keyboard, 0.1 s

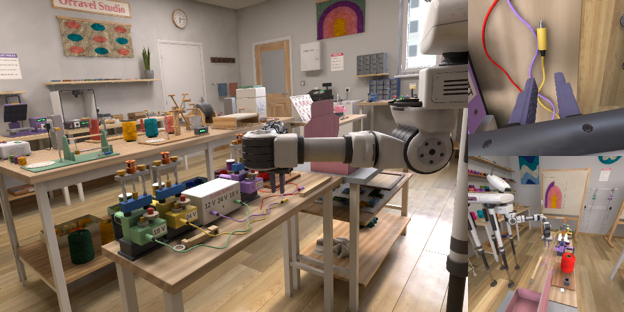R 137 378 1127, 2 100 5, 86 1 -51, 24. Camera 445, -1 21 98, 100 7 0

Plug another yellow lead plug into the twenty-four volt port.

> d7 f2 w9 e3
